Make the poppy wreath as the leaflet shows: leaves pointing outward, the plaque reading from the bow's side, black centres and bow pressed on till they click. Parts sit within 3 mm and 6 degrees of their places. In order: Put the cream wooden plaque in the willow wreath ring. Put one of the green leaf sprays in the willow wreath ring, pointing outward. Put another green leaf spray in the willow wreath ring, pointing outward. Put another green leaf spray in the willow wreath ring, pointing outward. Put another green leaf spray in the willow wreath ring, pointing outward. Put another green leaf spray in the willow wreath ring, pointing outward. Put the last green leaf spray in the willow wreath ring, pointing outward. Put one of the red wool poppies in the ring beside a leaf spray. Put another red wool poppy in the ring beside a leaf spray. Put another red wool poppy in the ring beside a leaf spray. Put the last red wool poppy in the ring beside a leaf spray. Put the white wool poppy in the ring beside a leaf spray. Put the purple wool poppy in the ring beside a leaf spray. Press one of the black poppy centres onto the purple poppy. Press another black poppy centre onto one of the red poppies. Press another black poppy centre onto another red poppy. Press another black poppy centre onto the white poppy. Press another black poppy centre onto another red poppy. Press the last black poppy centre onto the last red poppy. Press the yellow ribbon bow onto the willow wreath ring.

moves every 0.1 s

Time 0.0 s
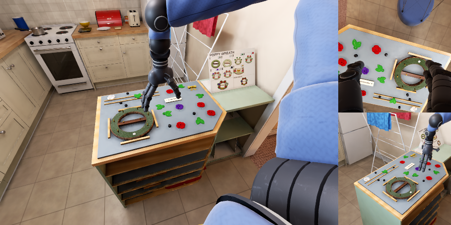C542 R491611388501600500413500450152t500408677i515590678m485590678e594492377

R500499498
B503502498
R499498499 B511507491
B522513483
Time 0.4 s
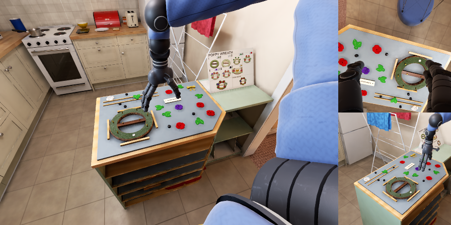C542 R491610388500600500413500450152t500408677i515590678m485590678e593493377

R497500500 B532519476
B540524470
B544526467
B545527466
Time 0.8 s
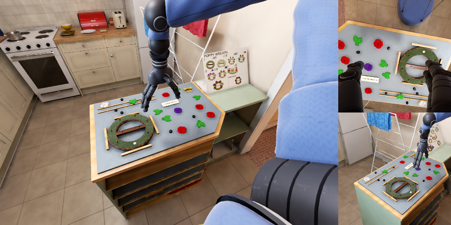C542 R491611388501600499413500450152t500408677i515590678m485590678e594493377

B544526467
B540523470
B532519477
B522514484
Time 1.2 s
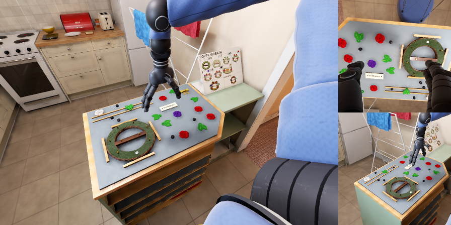C543 R492611387501600499413500450152t500408677i515590678m485590678e596493376

B511507492
hold
hold
hold
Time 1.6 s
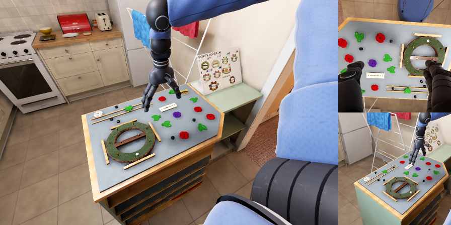C542 R492610387500600500413500450152t500408677i515590678m485590678e595493377

hold
hold
hold
hold
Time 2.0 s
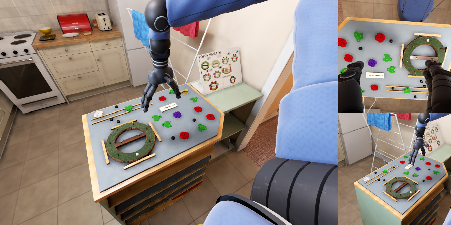C542 R491611388501600499413500450152t500408677i515590678m485590678e594493377

R500498500500502500500t500501500i500499500m500499500
R500498503500504500500t500510500i500490500m500490500
R500498507500507500500t500512500i500488500m500488500
R501498511500510500500t500511499i500489499m500489499
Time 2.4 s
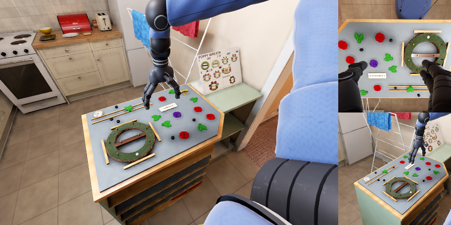C542 R492610390501600499409500458138t500419677i515580679m485580679e594493377

R502499514501513500500t500508499i500490499m500490499
R502499516501515500500t500507500i500489500m500489500
R502500517500517500500t500506500i500488500m500488500e500505502
R502501518500517500500t500506500i500488500m500488500e500504502
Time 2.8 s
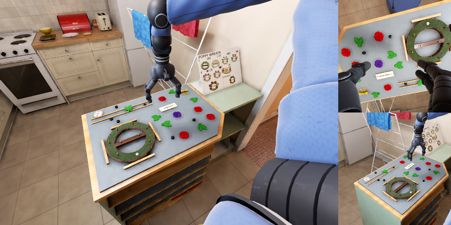C542 R492611398500600499402500481117t500427677i515567678m485567678e595495378

R502502518501516500500t500507500i500488500m500488500
R502502518501516500500t500508500i500488500m500488500
R502503518501517500500t500508500i500488500m500488500
R502504518501517500500t500509500i500488500m500488500
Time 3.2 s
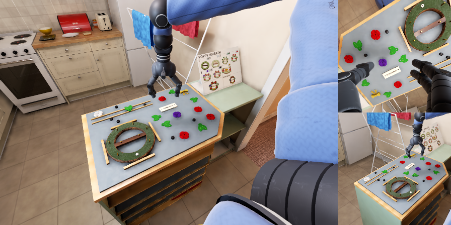C542 R493613406500600499400500503096t500435677i515554678m485554678e595497379

R503504518501516500500t500509500i500488500m500488500
R503505517500516500500t500510500i500488500m500488500e498507504
R502506517500516500500t500510500i500488500m500488500e497506504
R501507518501516500500t500510500i500495500m500495500
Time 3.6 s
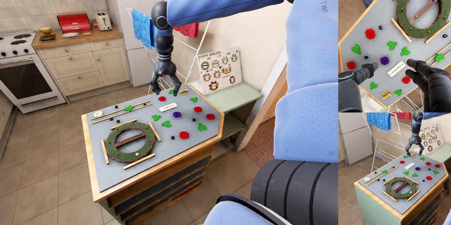C542 R494616414500600499404501528071t500446677i515540678m485540678e593500381

R502509518501517500500t500511500i500495500m500495500
R503510519501517500500t500512500i500497500m500497500
R503511519501516500500t500512500
R502512518501516500500t500508499i500492499m500492499
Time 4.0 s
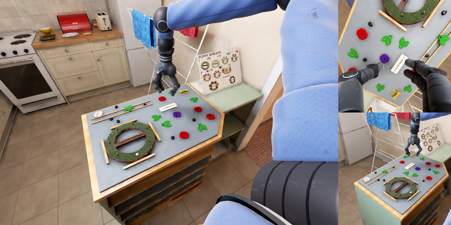C542 R496622424500600499416501554051t500461677i515535678m485535678e592505383

R502513517501516500500t500503500i500499500m500499500e495510506
R502515516501515500500t500509498i500494499m500494499
R501516515501514500500t500501500i500503500m500503500
R502518515501513500500
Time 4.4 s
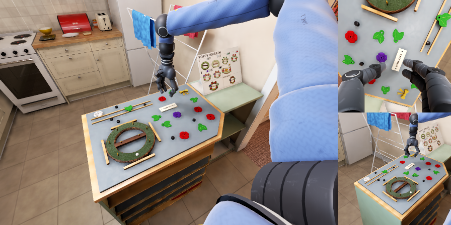C542 R496629432501600500431501572042t500467676i515532678m485532678e590509386

R502519514501512500500
R501519512501510501500
R501520510501509501500e495514506
R501521508501508500500e493513506
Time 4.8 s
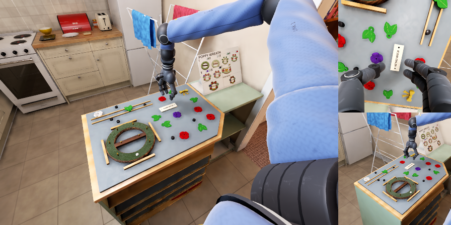C543 R497639438500600500443500582047t500465676i515535678m485535678e587515388

R500522507501507500500e494515506
R501523506500506500500e495516506
R501523504500504500500e497518506
R501522503501503501500e500523506
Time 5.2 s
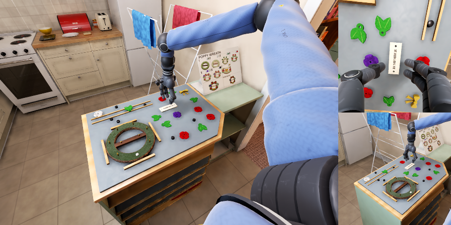C543 R497650441501600500449501586047t500465676i515535678m485535678e585521390

R501519501e503526505
R500515501e501520504
R500509500e498512503
R499504499e498507502
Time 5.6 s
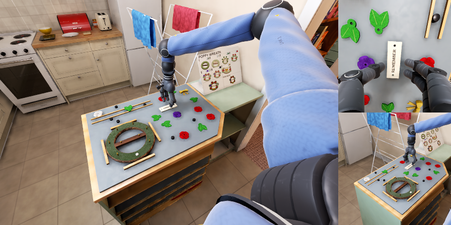C543 R497656442500600500450500587047t500465676i515535678m485535678e586528392

Re498505502
hold
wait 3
R499497498
hold
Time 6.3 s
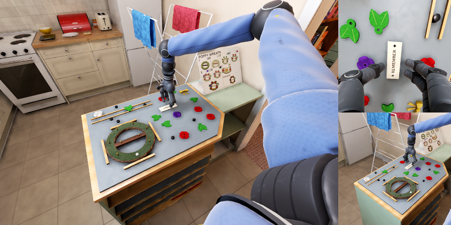C543 R497656441500600500450500587047t500465676i515535678m485535678e586528392

R499497498
hold
hold
hold
R500500498
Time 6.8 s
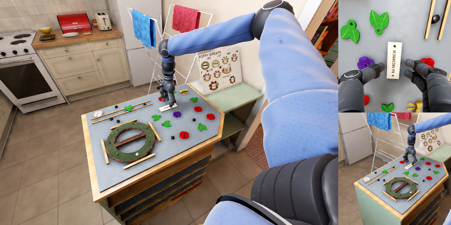C543 R497656441500600500450500587047t500465676i515535678m485535678e586528392

R499502498500501499500
R499503498
R499503498
R499504498
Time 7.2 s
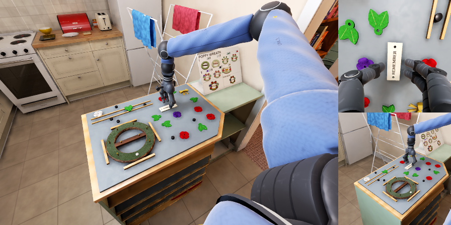C543 R497658441501600500451500587047t500465676i515535678m485535678e585529392

R500504499
R500504499
R500503499
R499503499
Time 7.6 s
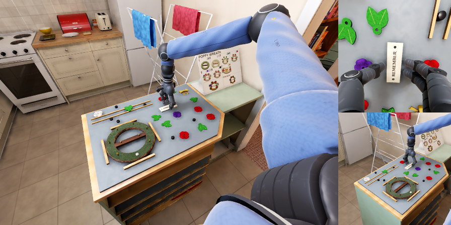C543 R497660441501600500451500587047t500465676i515535678m485535678e585530393

R499504499
R500504498
R500504498
R500504499
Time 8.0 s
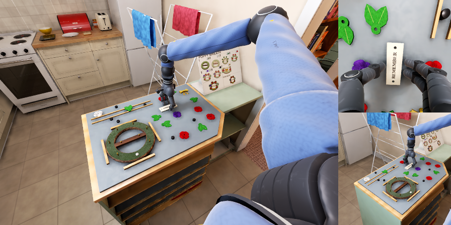C543 R497663441501600500451500587047t500465676i515535678m485535678e584532393

R499504499
R499504499
R500498499
Ri500500501
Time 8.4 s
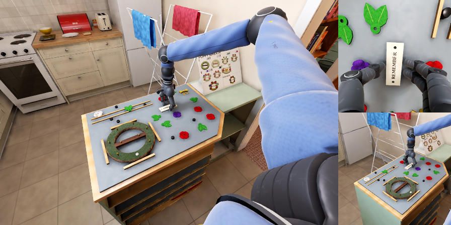C542 R497663441501600500451500587048t500464676i515535678m485535678e584533393

hold
R499498498
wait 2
R499500498
hold
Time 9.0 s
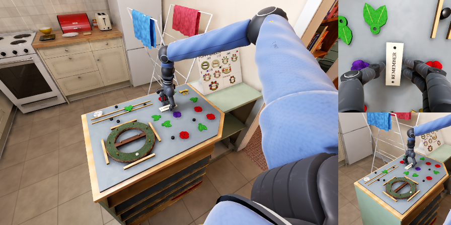C542 R497663441500600500451500587048t500464676i515534678m485535678e584533393

hold
R499496499t500504500i500495500m500496500
R499493499
R500493498t500504501i500495500
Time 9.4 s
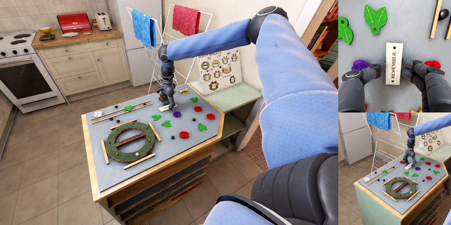C543 R497662441500600500451500587041t500468676i515531678m485532678e585532393

R500496498t500504501i500495500m500496501
Rt500505500i500495500m500496500
Rt500506500i500495500m500496500
Rt500506500i500495500m500495500
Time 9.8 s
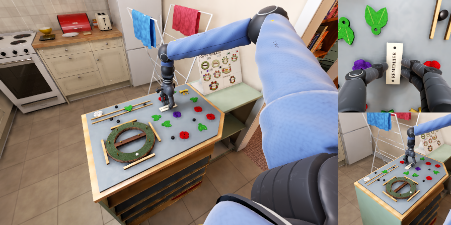C543 R497662441501600500451500587032t500472677i515526678m485528678e585532393

Rt500505500i500495500m500495500
Rt500506500i500495500m500495500
Rt500506500i500495500m500495500
Rt500506500i500495500m500495500
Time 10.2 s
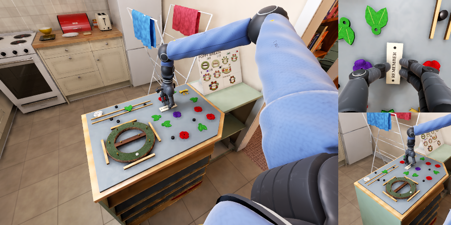C542 R497661441501600500451500587019t500479677i515521678m485522678e585532393

R500499499t500506500i500499500m500495500
Rt500501499m500495500
R500497499t500505498i500496498m500498499
R500492499t500510496i500492497m500494497
R499486497501498500500t500515494i500488496m500490496
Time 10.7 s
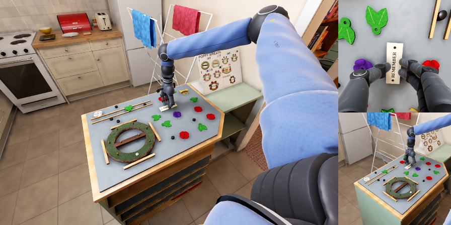C543 R497660441501600500451500587018t500479677i515521678m485521678e585531393

R493482491501489500500t500516494
R487480484500478500500e493486499
R482482478500469500500e488485500
R480486474500464499500e488486500
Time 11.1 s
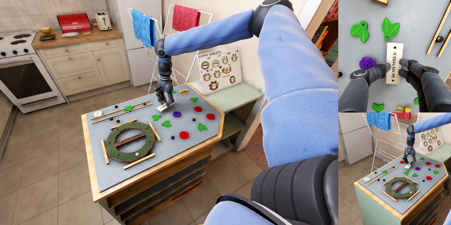C542 R492653435500600501427499568018t500480677i515521679m485521678e584525392

R479488473500462499500e488486500
R478490473500461500500e486487500
R479491472499461500500e485487500
R479492472499461499500
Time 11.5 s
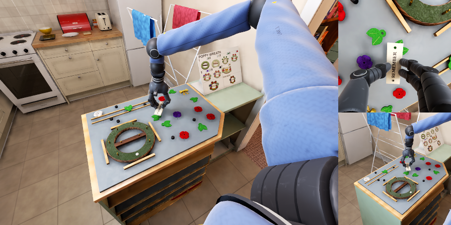C542 R483649423500600501401500515018t500480677i515521679m485521678e578518391

R478491473500462499500e486496502
R478493472500461500500e490506504
R478494472500461500500
R479495472500462500500
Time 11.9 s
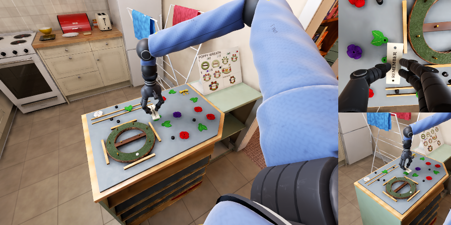C542 R474647412500600501410501456018t500480677i515521679m485521678e572517392

R478495472500461500500
R478495472500461499500e478489500
R478496472500461499500e476488499
R477497472499461500500e477490499
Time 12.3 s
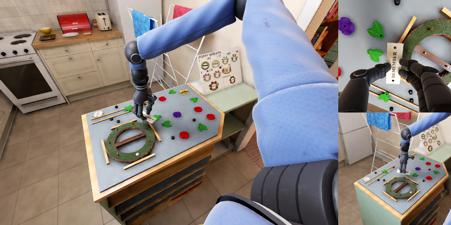C542 R465645400500600501451501413018t500480677i515521679m485521678e562511392

R478498471499461500500e477492499
R478498472500462500500e476493499
R478501471500461500500e474494499
R478503471500462500500e473495499
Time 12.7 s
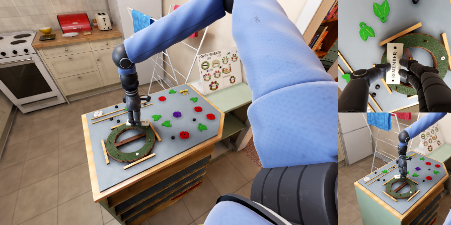C542 R455645387500600501509501400018t500480677i515521679m485521678e551507391

R480506474500468500500e474498499
R484508479500474500500
R489508486500484500500
R494507492500493500500
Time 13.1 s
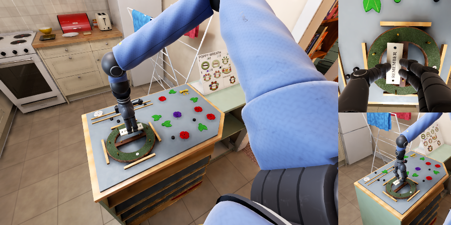C542 R449649379500600501547500412018t500480677i515521679m485521678e541506390

R498504496
R499500498500499501500
R500498499
hold
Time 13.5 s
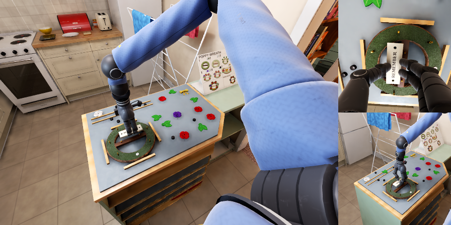C542 R448651378500600500549501413018t500480677i515521679m485521678e540507391

hold
R499499496
R499499494
R500499493
